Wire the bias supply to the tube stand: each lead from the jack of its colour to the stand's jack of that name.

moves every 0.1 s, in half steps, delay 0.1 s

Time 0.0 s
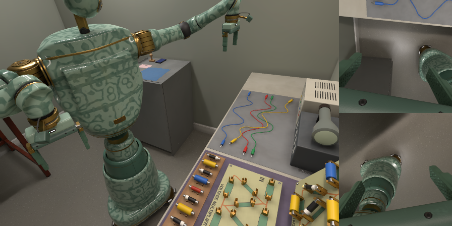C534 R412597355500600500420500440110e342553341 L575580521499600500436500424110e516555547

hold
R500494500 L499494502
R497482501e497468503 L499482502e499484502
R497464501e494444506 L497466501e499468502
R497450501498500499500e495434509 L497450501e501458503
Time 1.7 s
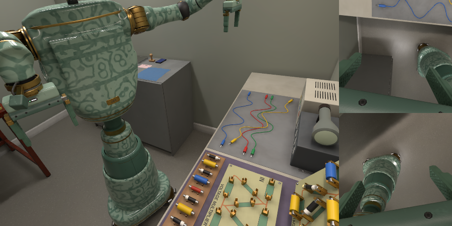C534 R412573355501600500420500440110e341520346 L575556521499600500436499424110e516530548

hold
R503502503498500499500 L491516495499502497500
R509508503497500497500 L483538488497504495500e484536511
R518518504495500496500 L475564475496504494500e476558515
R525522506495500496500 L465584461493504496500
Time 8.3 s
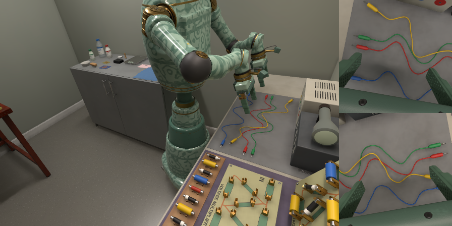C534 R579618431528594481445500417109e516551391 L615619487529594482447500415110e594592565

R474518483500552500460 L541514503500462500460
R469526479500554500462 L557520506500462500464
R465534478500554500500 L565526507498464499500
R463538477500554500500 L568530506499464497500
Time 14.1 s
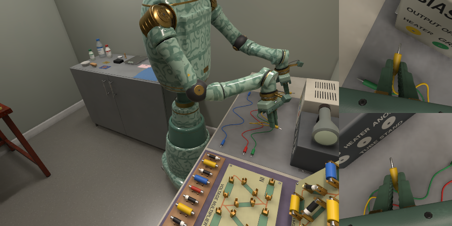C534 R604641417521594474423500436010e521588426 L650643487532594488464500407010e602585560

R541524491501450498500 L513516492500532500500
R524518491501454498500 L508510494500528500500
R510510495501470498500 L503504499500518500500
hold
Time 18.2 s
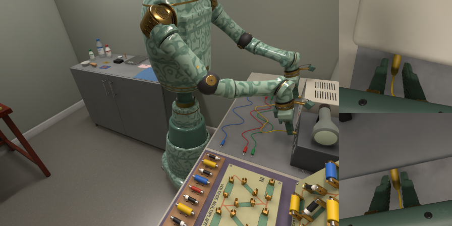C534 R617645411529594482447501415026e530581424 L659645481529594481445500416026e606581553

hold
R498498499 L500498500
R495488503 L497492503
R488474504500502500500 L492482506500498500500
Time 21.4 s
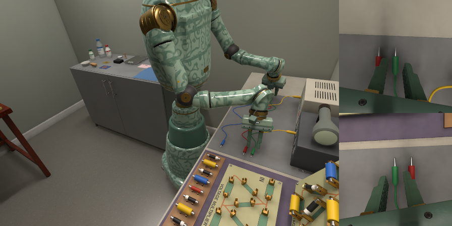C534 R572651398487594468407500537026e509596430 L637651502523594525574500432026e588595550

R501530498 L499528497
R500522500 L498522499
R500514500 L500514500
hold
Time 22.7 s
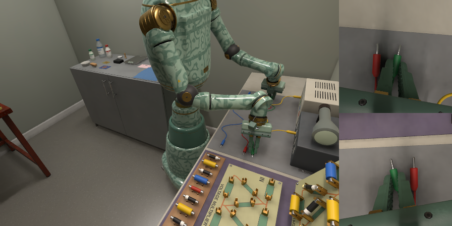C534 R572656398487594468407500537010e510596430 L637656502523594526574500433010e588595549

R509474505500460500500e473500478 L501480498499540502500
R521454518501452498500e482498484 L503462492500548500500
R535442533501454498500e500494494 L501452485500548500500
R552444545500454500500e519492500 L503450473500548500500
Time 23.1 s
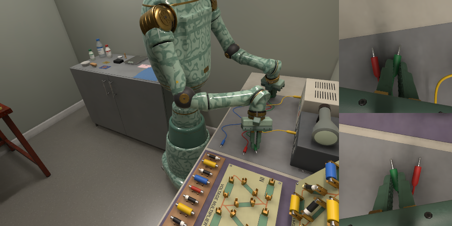C534 R577648401498594466400500506010e506595427 L637649500530594517550500413010e590595556

R562456554500454500500e530490504 L504452463502548501500
R567466558500454500500e536490506 L504458455502546501500
R568472561500452500500e540486505 L504464449499546502500
R568480561500452500500 L504476444499548502500
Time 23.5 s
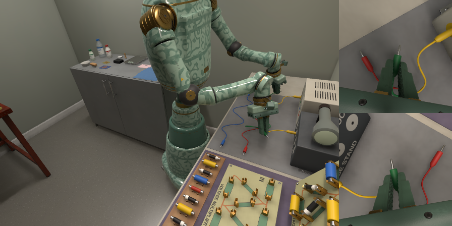C534 R591640413509594467404500473010e514593428 L638641491534594506518500402010e594592556

R571488559501452498500 L507486441499548502500
R576498557501452498500 L513502441500548500500
R576508551501454498500 L518512445500548500500
R573518539501454498500 L523522455500548500500
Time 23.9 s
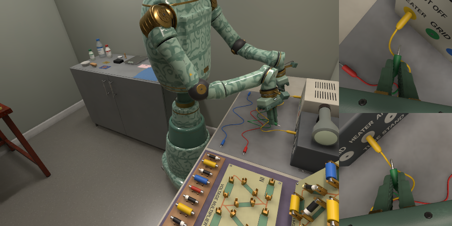C534 R606640424520594472419500442010e524588430 L641640479534594495482501402010e599588551

R565526526501452498500 L524526466497548501500
R547526510501452498500 L520524479497548501500
R528522499501456498500 L514516490500546500500
R512512496500472500500 L508508496500528500500
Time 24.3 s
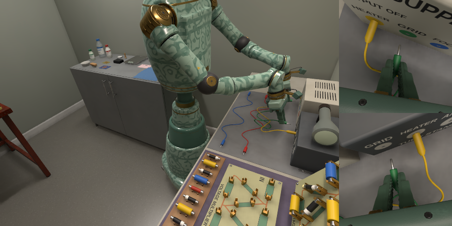C534 R617645427528594481443500418010e531584430 L645645474529594484450500413010e602584550

L501502498500510500500
hold
hold
hold
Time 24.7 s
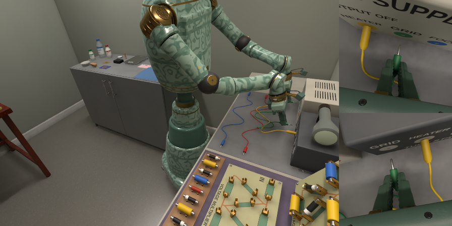C534 R618646427529594482446500416010e531583430 L645646473529594482446500416010e603584550

hold
R497500501 L497498501
hold
R497500501
R498500499
hold
R501498498 L500500500
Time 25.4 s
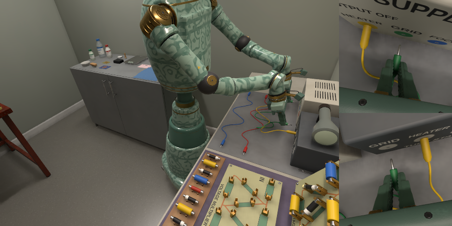C534 R617646427529594482446500416010e531583430 L645645473529594482446500416010e603584551

R508498494 L508498496498502499500
R516496489 L514496490
R519496487 L517496487
R518498489 L516498489
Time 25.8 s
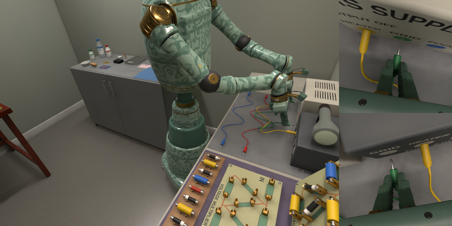C534 R620646425529594482446500416010e534581430 L647645472529594481446500416010e603583549

R516498491 L516498491
R516498491 L515498492
R519500487 L521500488
R524500485 L527500484
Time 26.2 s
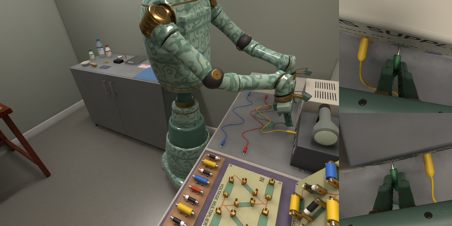C534 R623645423529594482446500416010e538578432 L650645470529594481446500416010e604581545

R523500482 L524502485
R522500484 L522502486
R520500485499500497500 L518502489
R517500487
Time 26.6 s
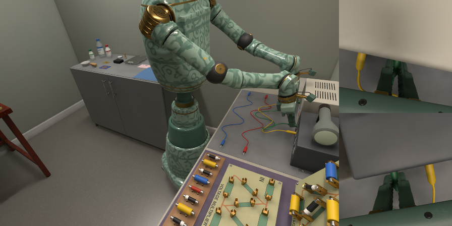C534 R625645422528595483446500416010e541575434 L652645469528594482445500416010e604580541

R511500491 L511502493
R504500495 L503502499e504500514
R498500499 L497502501
R496500501 L495502503
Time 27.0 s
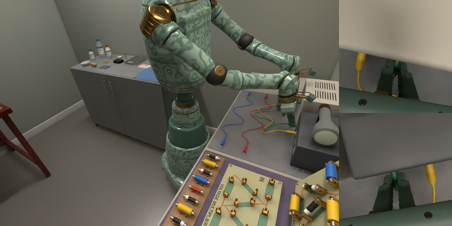C534 R625645422528594483446501416010e539577433 L652645469529594481446500416010e605580544

hold
hold
R496500499500500500516 L497502503502502501516
hold
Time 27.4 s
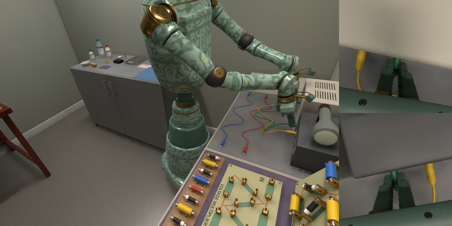C534 R625645422529594482447501415019e538578432 L652645469529594481445500416026e605580544

L497500501500500500500
hold
R499496502 L499496502
R494482504 L497486503
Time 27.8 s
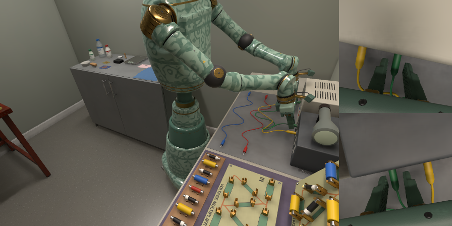C534 R624645422529594482447501415026e538578432 L651645469529594481445500416026e605580544

R484468503500504500500e482508477 L492474506500496500500
R460460499500522500500e463518471 L480462515500478500500
R433458492500542500500 L471456530500458500500
R413468484500552500500 L463464547500448500500
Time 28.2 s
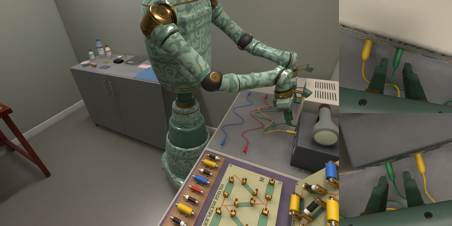C534 R617638422527594478435501424026e531582427 L648638473531594486458500409026e604582549

R403482474499556502500 L459476558500446500500
R401496467499556502500 L459492564500446500500
R401506463502556501500 L461502567500446500500
R399514460501556503500e434532497 L462512570500446500500e468528532
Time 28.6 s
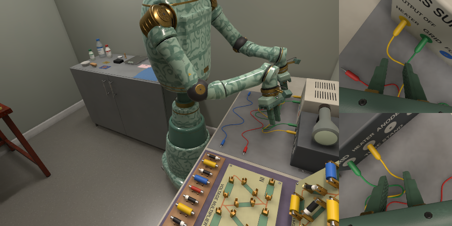C534 R597636416516594470411501455026e516590425 L640636485534594498496499400026e599588556

R402518459499554502500 L465518568502446501500e467526529
R405524458499554502500 L466526569502444501500e464526526
R406530458499556502500 L470532566501444498500
R416536461499556502500 L475538557501446498500
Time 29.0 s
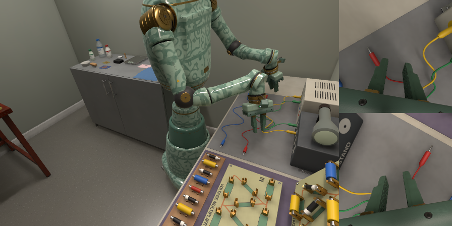C534 R577640408503594466400501492026e504596426 L633640499532594511534499406026e592594562

R429540468499556502500 L479542544502446501500
R453538478501554503500 L487538527502446501500
R475532487499550502500 L493528515500450500500
R491518495499532502500 L496514505500470500500
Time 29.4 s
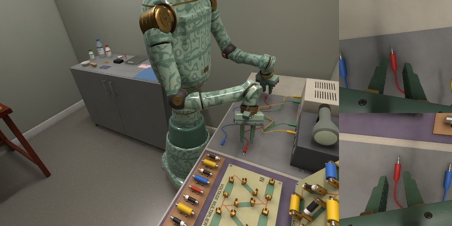C534 R566648403489594467405500530026e501599431 L631648506525594523567500426026e585597559

L497504501500488500500
hold
hold
hold
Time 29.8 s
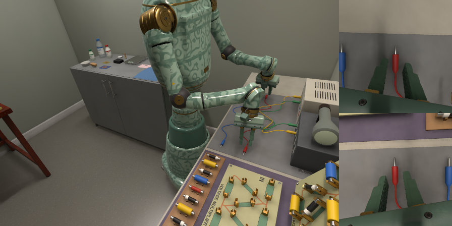C534 R566649403487594468406499535026e502599432 L630649506524594524571500430026e584598557

hold
hold
R502498501 L503498499
hold
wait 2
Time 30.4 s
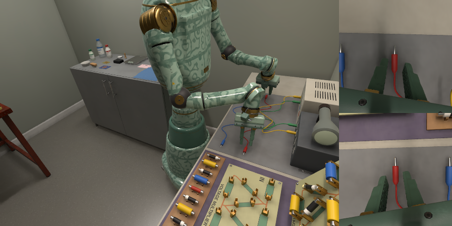C534 R566648403487594468406499535026e502599432 L631649506524594524571500430026e584598557

R498512499501506498500e499498491 L496512501501496498500
R499524497501510498500 L496524501501490498500
R499530496 L496530499e505498497
R499528497 L500526500
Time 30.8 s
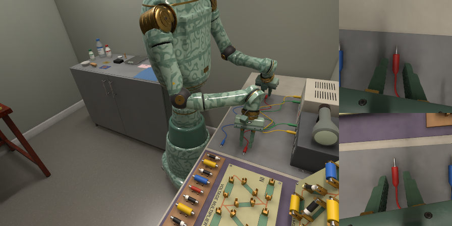C534 R566653402486594469408500539026e502598430 L630653505523594526574500433026e585598556

R498522499 L499522502
R499514502 L497514501
R499506502 L498506499
L500502500
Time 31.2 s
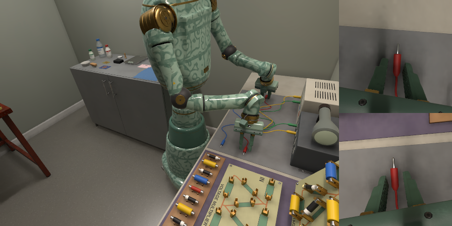C534 R566656402487594469408500539026e502598430 L630656506523594526574500433026e585597556

hold
R500502500500500500474 L500502500500500500474
hold
hold
hold
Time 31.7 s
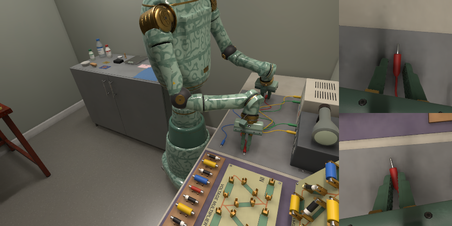C534 R566656402486594469408500539010e502598430 L630656506523594526574500433026e585597556

hold
hold
hold
hold
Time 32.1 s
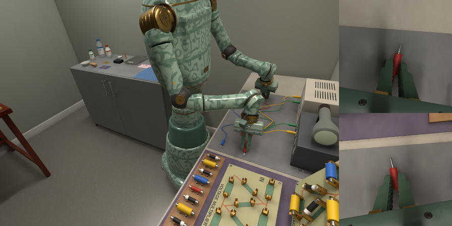C534 R566656402486594469408500539010e502598430 L630656506523594526574500433010e585597556

hold
hold
R503490499498482499500 L501486498500518500500
R504476499499462497500 L499470489499538502500
R512460502501452498500 L497452470499548502500
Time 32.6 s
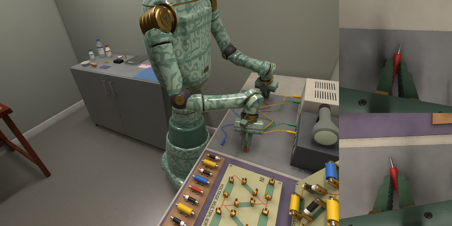C534 R566654402491594466404501527010e500598428 L630653505526594522565500424010e586597559

R522450505500452500500 L494444448500548500500e520488492
R539446504500452500500 L492446428500548500500
R548450508500452500500e518480472 L492456417502548501500
R556460510500452500500 L490466410501548503500
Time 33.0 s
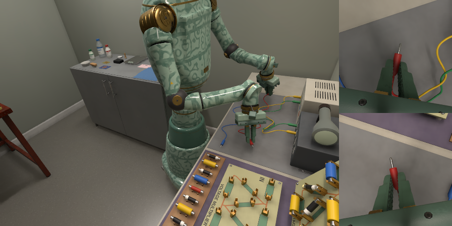C534 R574643403503594466400501492010e500595423 L628643491532594512534500406010e590594554

R561468512500452500500 L489474406499548502500
R566480511500452500500 L490484404497548501500
R568490510500452500500 L492490404498548499500
R570502506501452498500 L496500404498548499500
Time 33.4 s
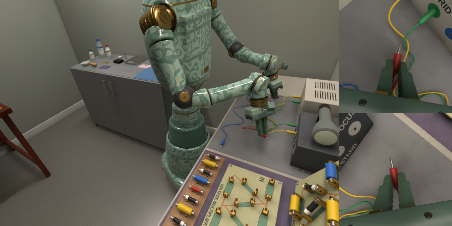C534 R587639405514594469409500458010e508591419 L626639471534594500500500400010e593590543

R566512503501452498500 L500508405499548502500
R558522496501452498500 L508518414499548502500
R549526491499452497500 L515526429497548501500
R535524491499450497500 L518526451497548501500
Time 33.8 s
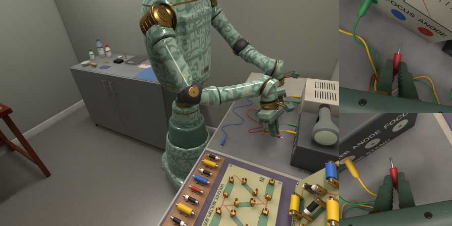C534 R600643405524594476429500430010e515586417 L628642453532594489465501406010e596583531

R519518494500454500500 L517520474498544499500
R508510496500472500500 L509512491498528499500
R501502498 L504504499
R500498500500498500500
